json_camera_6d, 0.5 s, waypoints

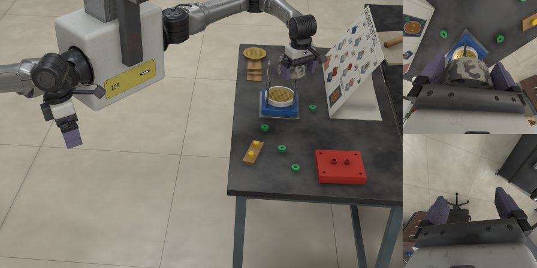R -335 -5 1491, 14 82 56, 37 48 -79, 94. L 336 -219 2044, 1 79 61, -89 28 -35, 94. Base. Camera 2088, 0 -79 -61
{"right": {"position": [-0.335, -0.005, 1.491], "rotation": [0.919, -0.315, 0.236, 0.369, 0.484, -0.794], "gripper": 0.094}, "left": {"position": [0.336, -0.219, 2.044], "rotation": [0.453, 0.538, -0.711, -0.892, 0.282, -0.354], "gripper": 0.094}, "base": [0.000, 0.000, 0.000]}

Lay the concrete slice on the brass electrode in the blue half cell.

{"right": {"position": [-0.334, -0.005, 1.491], "rotation": [0.919, -0.315, 0.236, 0.369, 0.483, -0.794], "gripper": 0.094}, "left": {"position": [0.317, -0.236, 2.100], "rotation": [0.557, 0.510, -0.655, -0.830, 0.346, -0.437], "gripper": 0.082}, "base": [0.000, 0.000, 0.000]}
